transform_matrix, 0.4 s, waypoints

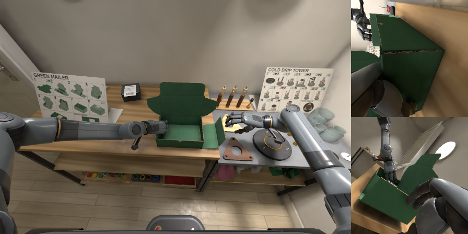R 541 -298 879, 17 57 -81, 24 77 59, 56, tips 17 11 124, 27 83 125, 6 84 125, -16 84 121. L 582 87 835, 74 4 -67, 0 100 5, 5, tips 15 -37 122, 24 -58 124, 6 -58 124, -14 -58 122. Base. Head 0 49. Camera 127 0 1434, 66 0 -75, 0 -100 0
right matrix: -0.955 0.242 0.169 0.541 0.295 0.768 0.568 -0.298 0.008 0.592 -0.806 0.879; gripper: 0.056; thumb: 0.017 0.011 0.124; index: 0.027 0.083 0.125; middle: 0.006 0.084 0.125; ring: -0.016 0.084 0.121
left matrix: -0.672 -0.002 0.741 0.582 0.036 0.999 0.035 0.087 -0.740 0.051 -0.671 0.835; gripper: 0.005; thumb: 0.015 -0.037 0.122; index: 0.024 -0.058 0.124; middle: 0.006 -0.058 0.124; ring: -0.014 -0.058 0.122
base: 0.000 0.000 0.000
head: 0.001 0.850

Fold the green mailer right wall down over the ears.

right matrix: -0.956 0.232 0.182 0.543 0.295 0.738 0.606 -0.285 0.006 0.633 -0.774 0.853; thumb: 0.017 0.011 0.123; index: 0.027 0.083 0.124; middle: 0.006 0.083 0.124; ring: -0.016 0.083 0.121
left matrix: -0.665 -0.001 0.747 0.583 0.037 0.999 0.034 0.086 -0.746 0.050 -0.665 0.832; gripper: 0.000; thumb: 0.018 -0.053 0.116; index: 0.024 -0.051 0.121; middle: 0.006 -0.053 0.122; ring: -0.014 -0.056 0.121
